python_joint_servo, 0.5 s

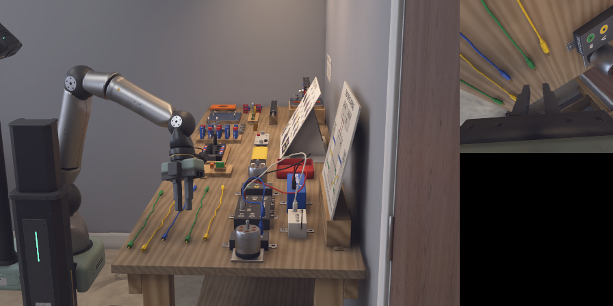R joints 89 9 -25 103 -22 57 -75, -217 -428 96, -44 -6 -90, -40 -88 26, 21. Torso joints 330. Base. Camera -1801 -705 670, 96 9 -26, 9 -100 -2
arm.servo_j([1.547, 0.163, -0.439, 1.791, -0.389, 0.991, -1.315])
arm.gripper.move(0.021)
torso.move(0.330)
base.move(0.000, 0.000, 0.000)

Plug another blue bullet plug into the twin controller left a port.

arm.servo_j([1.422, 0.094, -0.423, 2.056, -0.849, 0.993, -1.266])
